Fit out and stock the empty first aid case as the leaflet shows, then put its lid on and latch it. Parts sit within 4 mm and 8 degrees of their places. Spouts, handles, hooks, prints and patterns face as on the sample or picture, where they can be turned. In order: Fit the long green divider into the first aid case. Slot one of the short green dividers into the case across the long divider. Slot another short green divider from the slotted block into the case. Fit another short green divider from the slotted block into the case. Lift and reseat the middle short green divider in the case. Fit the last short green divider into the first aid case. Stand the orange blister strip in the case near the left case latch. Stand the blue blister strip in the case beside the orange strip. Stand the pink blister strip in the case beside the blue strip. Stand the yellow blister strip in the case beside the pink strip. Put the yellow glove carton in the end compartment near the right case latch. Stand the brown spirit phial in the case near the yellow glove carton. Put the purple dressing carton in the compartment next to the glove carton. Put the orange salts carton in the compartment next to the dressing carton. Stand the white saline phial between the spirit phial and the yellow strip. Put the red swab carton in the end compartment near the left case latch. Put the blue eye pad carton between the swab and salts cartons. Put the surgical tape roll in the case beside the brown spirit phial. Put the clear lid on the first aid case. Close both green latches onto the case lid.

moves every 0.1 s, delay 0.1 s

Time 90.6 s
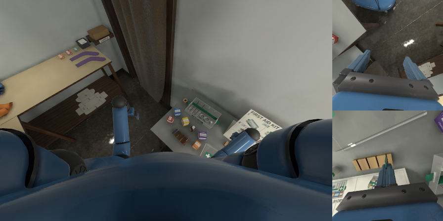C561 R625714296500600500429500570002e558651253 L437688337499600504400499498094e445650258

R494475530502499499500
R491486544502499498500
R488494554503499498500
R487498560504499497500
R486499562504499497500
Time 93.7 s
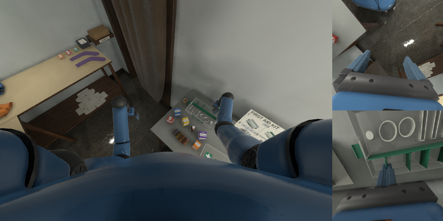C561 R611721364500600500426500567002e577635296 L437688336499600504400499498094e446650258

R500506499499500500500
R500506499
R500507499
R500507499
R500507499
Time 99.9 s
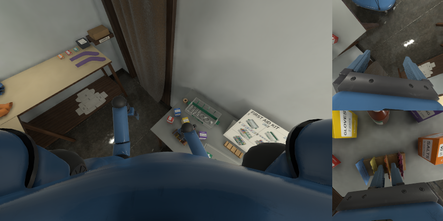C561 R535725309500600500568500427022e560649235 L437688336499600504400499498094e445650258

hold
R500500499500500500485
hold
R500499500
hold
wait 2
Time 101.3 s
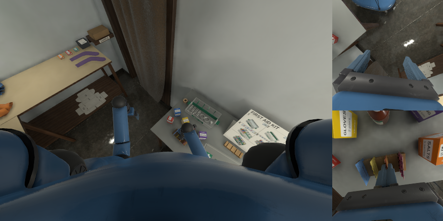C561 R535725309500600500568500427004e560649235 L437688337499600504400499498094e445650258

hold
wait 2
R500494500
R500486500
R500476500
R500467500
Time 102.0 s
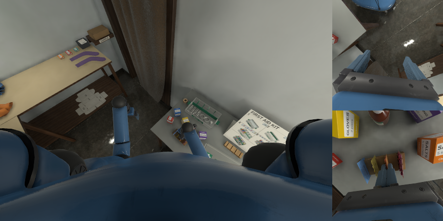C561 R535721309500600500568500427005e560649234 L437688336499600504400499498094e445650258

R501464504500505500500
R503467509500511500500
R506476517499520500500
R509486524499529500500
R511494531500536500500
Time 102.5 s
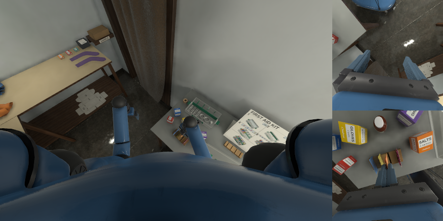C561 R536705313500600500554500416005e558650237 L437687337499600504400499498094e445650258

R512498534500541500500
R512500535500542499500
R512500535500542499500
R512500535500543500500
R512500534500543500500
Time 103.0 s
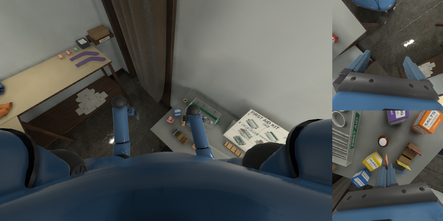C561 R543703331500600499481499402005e554651253 L437688336499600504400499498094e445650258

R513499534501542499500
R513499535501542499500
R512500535500543500500
R512500534500543500500
R512499534500542500500
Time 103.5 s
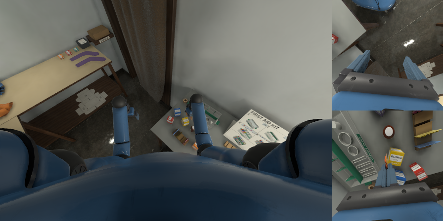C561 R550704351500600499415500448005e553648271 L437688337499600504400499498094e445650258

R512499534500542500500
R512499535501543500500
R512500535501542499500
R511502532500540500500
R510505529500536500500
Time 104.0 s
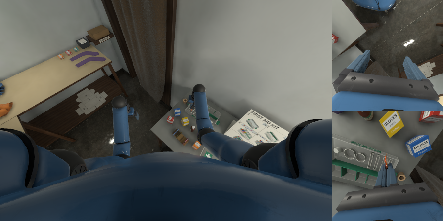C561 R557704370500600500404500527005e555641291 L437688336499600504400499498094e445650258

R508513522500528500500
R506521515501519500500
R503527507501510500500
R500528502
R500522500
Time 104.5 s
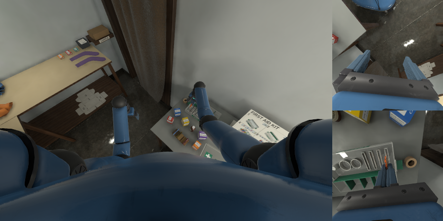C561 R561713381500600499426500567005e557633304 L437688336499600504400499498094e445650258

R500513500
R500506499
hold
hold
hold
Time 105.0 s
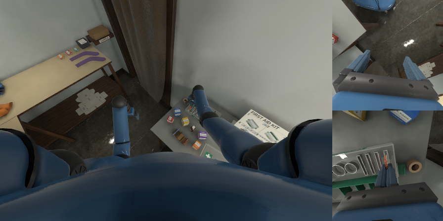C561 R561720381500600500426500567005e557631307 L437688336499600504400499498094e445650258

R499501499500501499500
R498504499
R498506498
R499507499
R500509500
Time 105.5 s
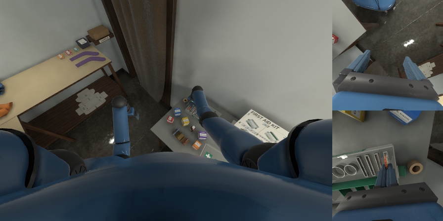C561 R560723380500600500426501568005e557630308 L437688336499600504400499498094e446650258

R500509500
R500507500
R500505500
hold
hold
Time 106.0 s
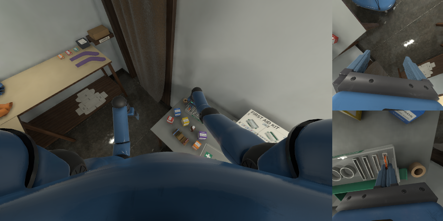C561 R560726381500600500426500568005e557627311 L437688337499600504400499498094e445650258

R500501499500500500511
hold
hold
hold
hold
hold
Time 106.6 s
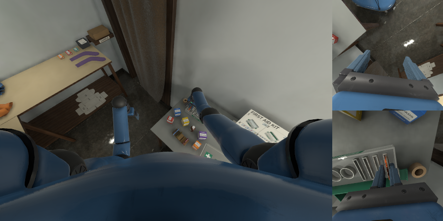C561 R560726380500600500426500568016e557628311 L437688336499600504400499498094e445650258

R500498500
R500493500
R500487500
R499477499500499500500
R498469497500496500506
R496469492500489500500
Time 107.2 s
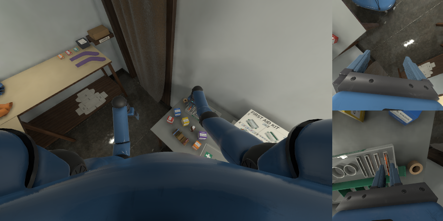C561 R560720380500600500426500567016e557632306 L437688336499600504400499498094e445650258

R492475487500481500500
R487485480499471500500
R484493475499463500500
R482498472500458500500
R481499471500457500500
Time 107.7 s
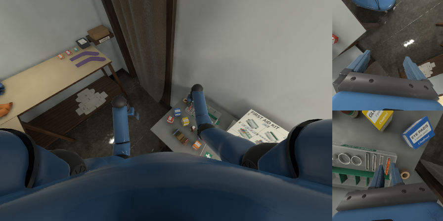C561 R554709372500600500404500529022e554640292 L437688336499600504400499498094e445650258

R481499471499457500500
R482500471499457500500
R482500471499457500500
R482499471500457500500
R481499471500457501500
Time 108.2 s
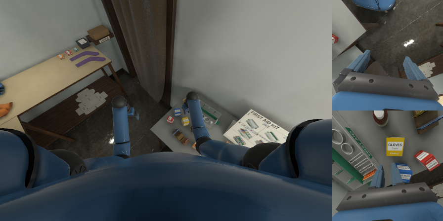C561 R544709356501600500414500449022e552647276 L437688337499600504400499498094e445650258

R481500471499457501500
R482499471499456500500
R482499471500457500500
R482500472500457500500
R482500472500457500500
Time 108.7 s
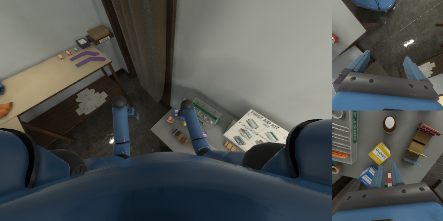C561 R533708340500600500480500402022e552650262 L437688336499600504400499498094e445650258

R482499472500457501500
R482500473499459501500
R485504476499465500500
R489507481500473500500
R493507489500483500500
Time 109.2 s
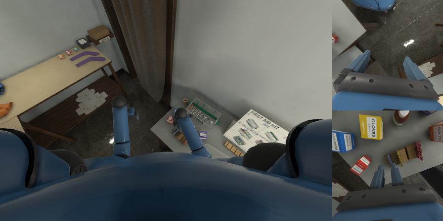C561 R523709324500600500559500420022e555651250 L437688337499600504400499498094e446650258

R496506495500492500500
R499504499
R500502500
hold
hold
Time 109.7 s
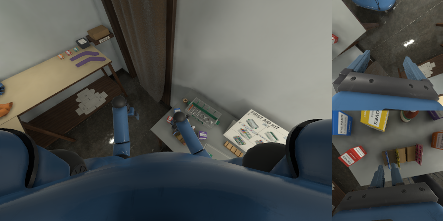C561 R522711322500600500568500427022e555651249 L437688336499600504400499498094e445650258

R500505500500500501500
R501511500
R502517500
R501521500
R500521500
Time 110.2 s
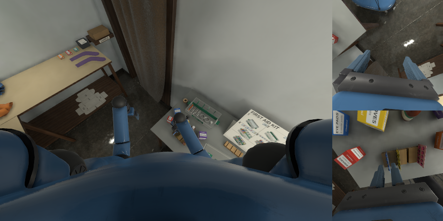C561 R522716322500600500568500427022e555651249 L437688337499600504400499498094e445650258

R500518500
R500512500
R500507500
R500503500
hold
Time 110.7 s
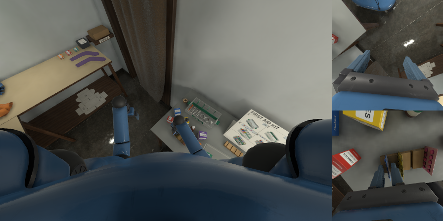C561 R522725322500600500568500427022e554651250 L437688336499600504400499498094e446650258

R500500500500499500484
hold
R500500500500500500500
hold
hold
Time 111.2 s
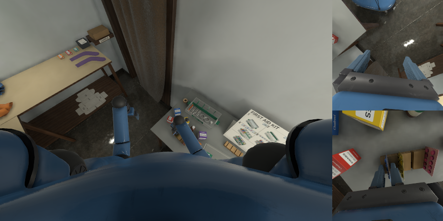C561 R522725322500600500569500427013e554651250 L437688336499600504400499498094e445650258

hold
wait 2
R500493500
R500486500
R500476500
R501467500500501500500
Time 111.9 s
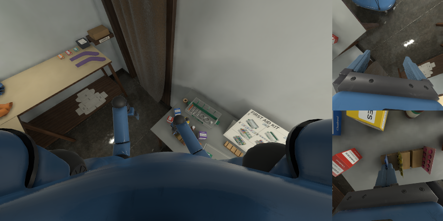C561 R522722322500600500569500427005e555651250 L437688336499600504400499498094e445650258

R503463503500505500500
R505466506500510500500
R510476512499520500500
R514486518499529500500
R518493523500536500500
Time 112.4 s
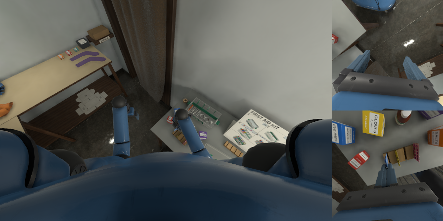C561 R525705325499600500555500417005e554651251 L437687337499600504400499498094e446650258

R520499525500541499500
R521500527500542499500
R521500527500542500500
R521500526500543500500
R521500525500543499500
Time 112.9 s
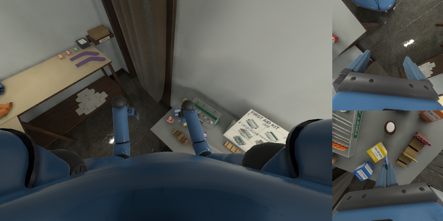C561 R536703339499600500482500402005e552650260 L437688336499600504400499498094e445650258

R521499525500542499500
R520499526500542500500
R520500526500543500500
R521500526500543500500
R521499526501542500500
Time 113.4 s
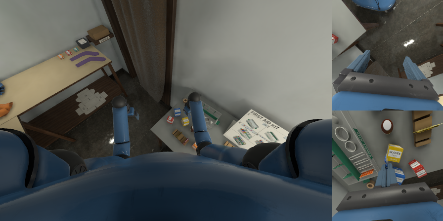C561 R547704353500600500415499447005e553648273 L437688336499600504400499498094e445650258

R521499526500542499500
R521500526500543499500
R520500526501542500500
R519501524501540500500
R518504522500537500500
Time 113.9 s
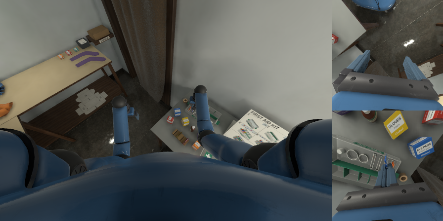C561 R559704368500600500403500526005e556643288 L437688336499600504400499498094e445650258

R514513517500529500500
R509521511500519500500
R505527505500510500500
R502528502
R500522500
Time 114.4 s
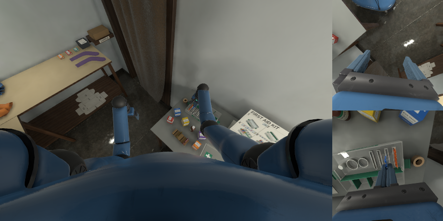C561 R566713376500600499426500567005e559637298 L437688336499600504400499498094e445650258

R499513499
R499506499
hold
hold
hold
hold
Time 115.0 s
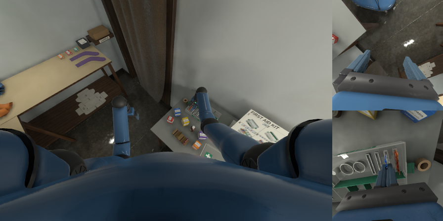C561 R566720376500600500426500567005e559636300 L437688336499600504400499498094e445650258

R500502500501500499500
R499505499
R499507499
R500508500
R500509500
R500510500
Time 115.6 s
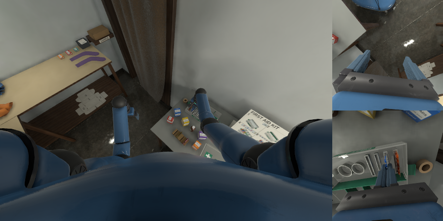C561 R566723376501600500426500567005e559635301 L437688337499600504400499498094e446650258

R500508500
R500505499
hold
hold
hold
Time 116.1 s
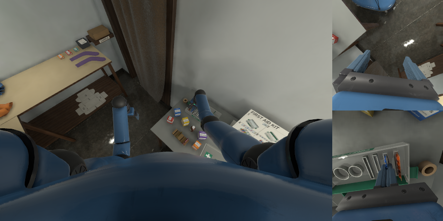C561 R566726376501600501426500567005e559634303 L437688337499600504400499498094e446650258

hold
R500501500500500500511
hold
hold
hold
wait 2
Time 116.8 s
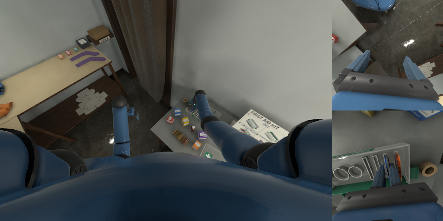C561 R566727375501600501426500567016e559634303 L437688336499600504400499498094e445650258

R500495500
R500490500
R500482499
R499472498500498500500
R498469494500493500506
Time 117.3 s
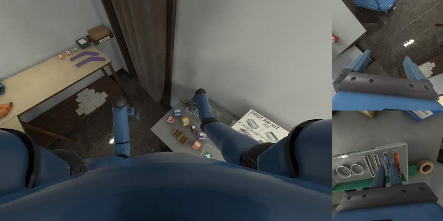C561 R566722375501600501426500567016e559636300 L437688336499600504400499498094e445650258

R496472487499486500500
R493480479499476500500
R490489471500466500500
R488496466500460500500
R488499464499457500500
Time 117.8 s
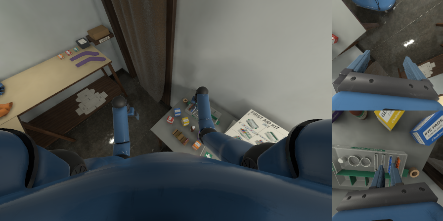C561 R563709367500600501407500537022e557643286 L437688336499600504400499498094e445650258

R488500464499456500500
R488500464499457500500
R488500464500457500500
R488500464500457500500
R487500464499457500500
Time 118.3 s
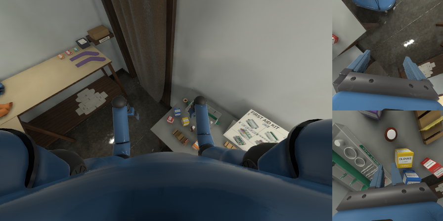C561 R556709347500600501410500456022e555649266 L437688336499600504400499498094e445650258

R488499464499457500500
R488499464500457500500
R488500464500457500500
R488500464500457500500
R488499464499457500500
